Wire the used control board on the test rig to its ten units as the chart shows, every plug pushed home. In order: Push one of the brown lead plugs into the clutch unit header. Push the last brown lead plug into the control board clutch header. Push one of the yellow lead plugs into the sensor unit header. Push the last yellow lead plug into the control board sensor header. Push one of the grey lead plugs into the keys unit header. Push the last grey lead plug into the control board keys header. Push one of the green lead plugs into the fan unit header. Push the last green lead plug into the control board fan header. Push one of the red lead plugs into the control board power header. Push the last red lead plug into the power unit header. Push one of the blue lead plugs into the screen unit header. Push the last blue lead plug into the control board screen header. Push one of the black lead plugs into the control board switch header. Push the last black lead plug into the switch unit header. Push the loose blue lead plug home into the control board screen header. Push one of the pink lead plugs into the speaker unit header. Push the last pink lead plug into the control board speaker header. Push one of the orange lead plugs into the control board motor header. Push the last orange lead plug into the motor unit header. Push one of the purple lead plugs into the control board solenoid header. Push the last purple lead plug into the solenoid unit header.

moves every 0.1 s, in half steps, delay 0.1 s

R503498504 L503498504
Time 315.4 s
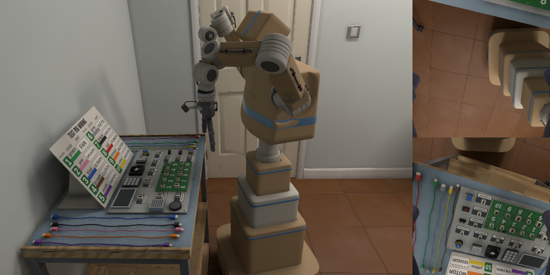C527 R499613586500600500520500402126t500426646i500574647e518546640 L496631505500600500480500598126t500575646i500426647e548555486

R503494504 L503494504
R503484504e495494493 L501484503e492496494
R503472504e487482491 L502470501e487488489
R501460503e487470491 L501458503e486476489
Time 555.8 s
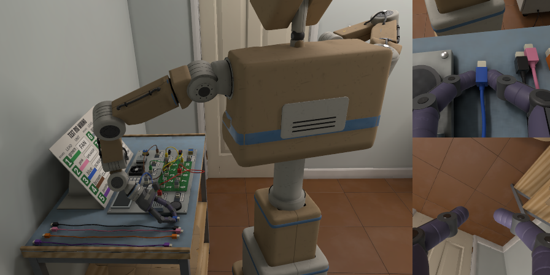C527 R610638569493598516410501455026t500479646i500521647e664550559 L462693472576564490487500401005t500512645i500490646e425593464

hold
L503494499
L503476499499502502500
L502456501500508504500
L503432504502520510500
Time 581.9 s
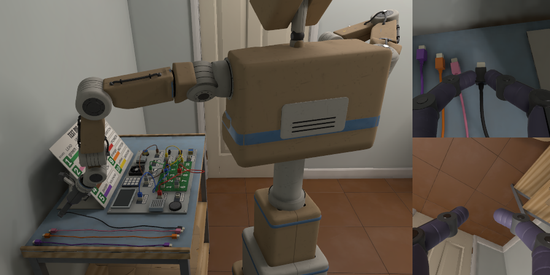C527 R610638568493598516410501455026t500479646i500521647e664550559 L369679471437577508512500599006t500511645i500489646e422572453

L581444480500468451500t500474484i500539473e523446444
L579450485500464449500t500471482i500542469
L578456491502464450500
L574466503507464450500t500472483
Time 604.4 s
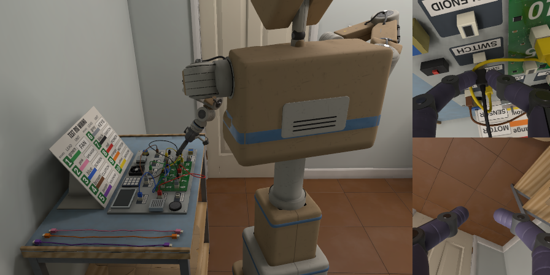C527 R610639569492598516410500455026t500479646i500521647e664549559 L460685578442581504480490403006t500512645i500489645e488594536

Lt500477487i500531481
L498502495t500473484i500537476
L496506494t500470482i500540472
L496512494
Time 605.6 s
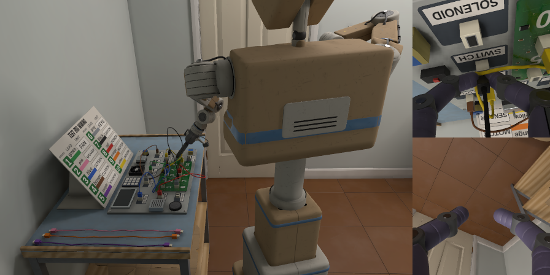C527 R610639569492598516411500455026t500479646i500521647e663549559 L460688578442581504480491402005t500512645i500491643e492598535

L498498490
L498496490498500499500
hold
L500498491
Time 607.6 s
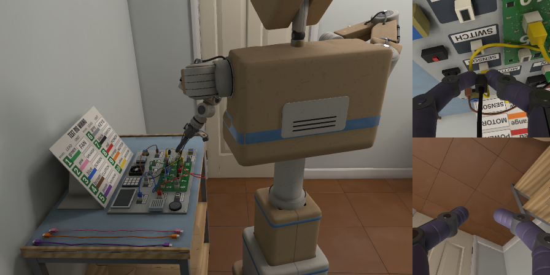C527 R610639569492598516410500455026t500479646i500521647e664549559 L460680578442581504480490403006t500512645i500489645e484590537

hold
hold
hold
hold
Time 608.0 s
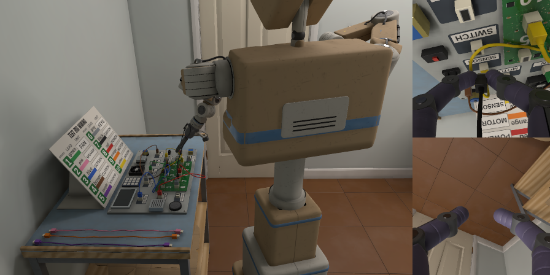C527 R610639569492598516411500455026t500479646i500521647e664549559 L460680578442581504480490403006t500512645i500489645e485590537

hold
Li500520491
hold
hold
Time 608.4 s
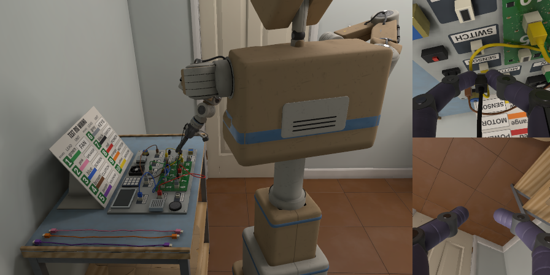C527 R610639569492598516410500455026t500479646i500521647e664549559 L460680578442581504480490403006t500512646i500489645e484590537

hold
L498476495501500498500
L499452493500502496500
L498434486500502491500t500484493i500522489
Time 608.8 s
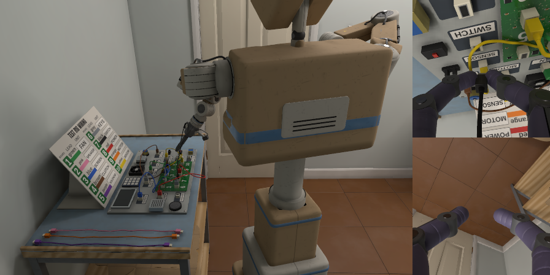C527 R610639569492598516411500455026t500479646i500521647e664549559 L460677577442582504480490403006t500512646i500489645e483588538

L497428470498504486500t500481491i500526486e430428497
L498444437497504479500t500478488i500530482e409416480
L496462403495506473500t500474485i500535477e399414466
Re499504502 L496482380493508465500t500471483i500538473e389434444
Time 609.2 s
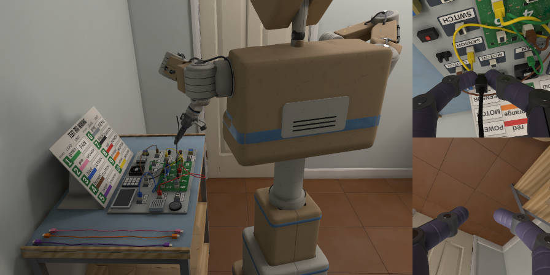C527 R610639569492598516411500455026t500479646i500521647e664549559 L460666569453588506475493403006t500512645i500489645e467574536

L496492367489508459500t500470481i500540471e379462421
L497496365487510454500t500471482e370492392
L498498363486512451500e374502370
L498498368484514450500
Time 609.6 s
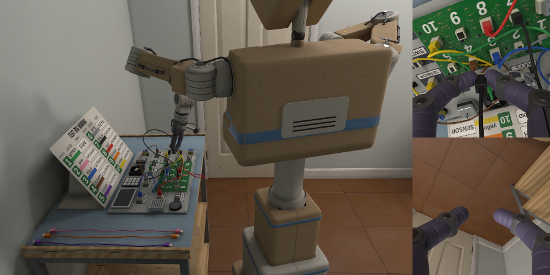C527 R610639569492598516410500455026t500479646i500521647e664550559 L460664542480598502466495406005t500511645i500489645e442564520

L500498369483516449500
L503500370482516446500
L503498370479516447500
L501498369478516449500
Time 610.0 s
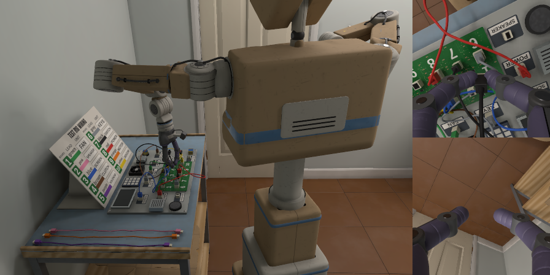C527 R610638568493598516410500455026t500479646i500521647e664550559 L461664515515598491454499411005t500511645i500489645e423567488

L501500367477518451500
L501502367476518453500
L501502369475518455500
L502510374475516459500
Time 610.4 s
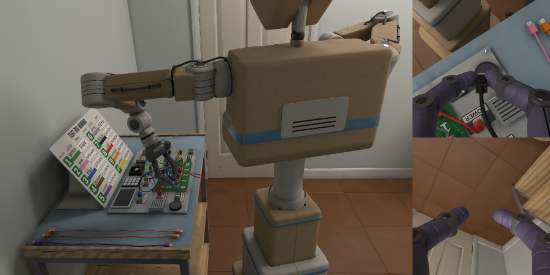C527 R610638568493598516410501455026t500479646i500521647e664550559 L461664487545585472444503417005t500511645i500489645e421571466

L503522379476516462500e503522508
L502548405479516470500e504542542
L501574443485512477500
L504584469487510480500
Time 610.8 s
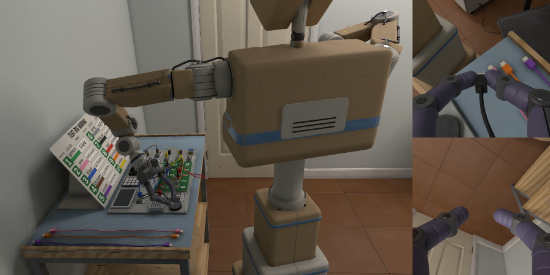C527 R610638568493598516410501455026t500479646i500521647e664550559 L462671465560566455436506423005t500511645i500489645e421576467

L502578487491508487500
L502560496494504495500
L502546496498502499500
L502532496
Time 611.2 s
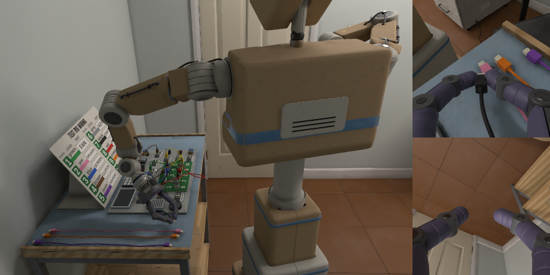C527 R610639569493598516411501455026t500479646i500521647e664550559 L462687463564556448434507426005t500511645i500489645e426591483

L502522496t500474485i500537475
L501516498
L502512501t500479489i500531482
L502506501t500485493i500523488
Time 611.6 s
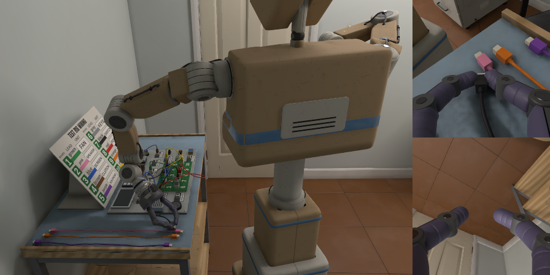C527 R610638568493598516410501455026t500479646i500521647e664550559 L462692463564557448433508426005t500511645i500489645e428596486

L501500498t500487494i500520490
hold
hold
Lt500485493i500518491
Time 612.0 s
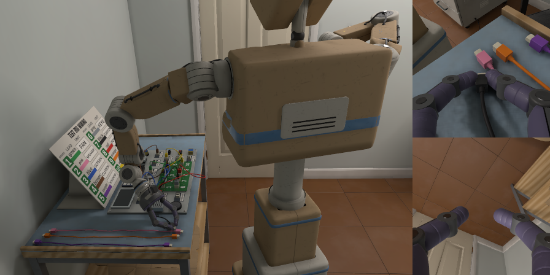C527 R610638568493598516410501455026t500479646i500521647e664550559 L462692463564557448433507426006t500512646i500489645e429597486

hold
L503498499
L505498503
hold
L504496500
hold
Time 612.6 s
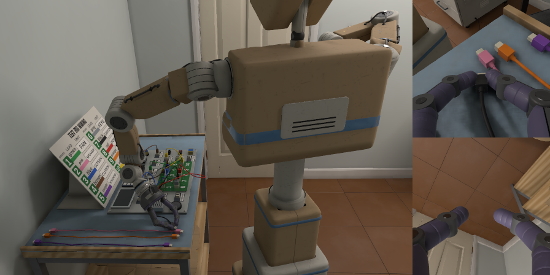C527 R610638569493598516410501455026t500479646i500521647e664550559 L463693463564557448433507426006t500512646i500489645e429597486

hold
Lt500489495i500513494
Lt500497499i500504499
Lt500501500i500499500
Lt500504500i500497500
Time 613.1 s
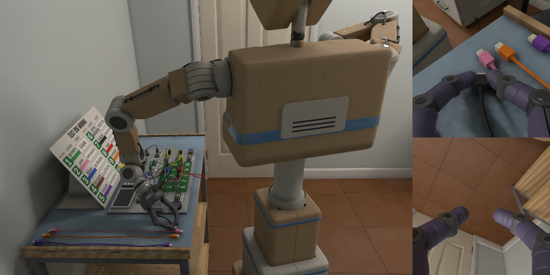C527 R610638568493598516410501455026t500479646i500521647e664550559 L463692463564557448433507426008t500513646i500488645e429597486

Lt500504500i500496500
hold
Lt500503500
Li500498501
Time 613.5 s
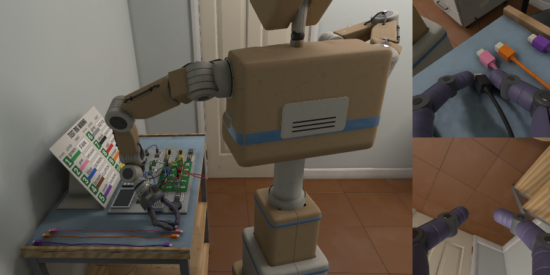C527 R610638568493598516410501455026t500479646i500521647e664550559 L463692463564557448433507426016t500517646i500485645e429597486

L501494498t500502500
L501478498i500498501
L503462499
L503456499
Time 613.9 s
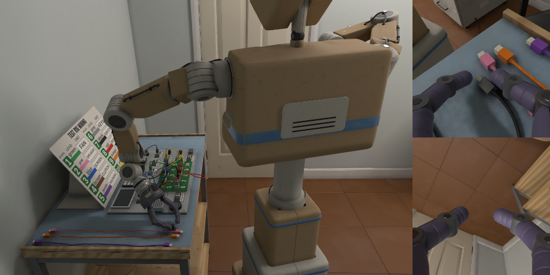C527 R610638569493598516410501455026t500479646i500521647e664550559 L462690463564557448433507426019t500519646i500483646e428596485

L504462497i500499500
L504476497498500499500i500499500
hold
hold
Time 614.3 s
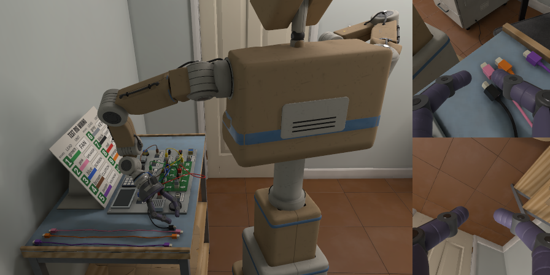C527 R610638568493598516410501455026t500479646i500521647e664550559 L463684463564557448433507426020t500519646i500482647e425590482

hold
hold
hold
hold
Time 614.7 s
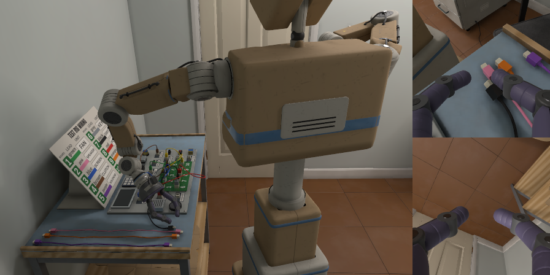C527 R610638568493598516411501455026t500479646i500521647e664550559 L463684463564557448433507426021t500519646i500482647e425590482

hold
hold
hold
hold
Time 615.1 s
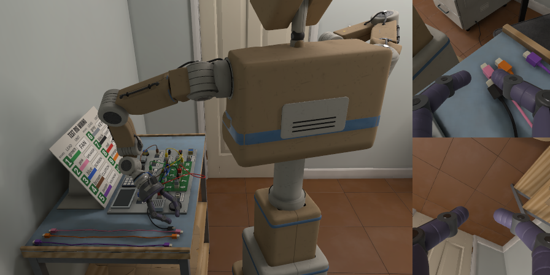C527 R610638569493598516410501455026t500479646i500521647e664550559 L463684463564557448433507426021t500519646i500482647e425590482

hold
hold
hold
hold
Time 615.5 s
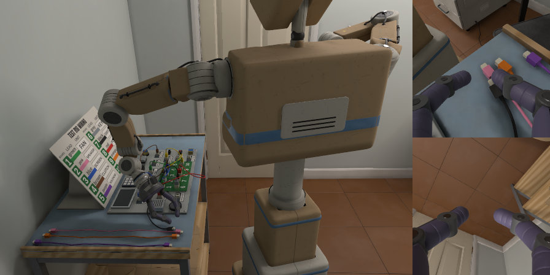C527 R610638568493598516410501455026t500479646i500521647e664550559 L463684463564557448433507426021t500519646i500482647e425590482

hold
L501498498499498502500t500501500i500499500
L495498493496490505500
L490496488489480508500t500501500
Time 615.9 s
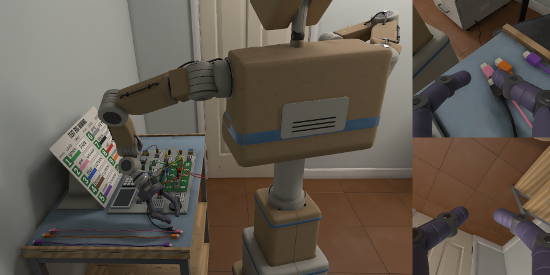C527 R610638569493598516410501455026t500479646i500521647e664550559 L462684463564557449435505424022t500520646i500481647e425590482

L490496488481468511500i500499500
L494498490476460513500
L492498489480464510500
L491498487486476506500
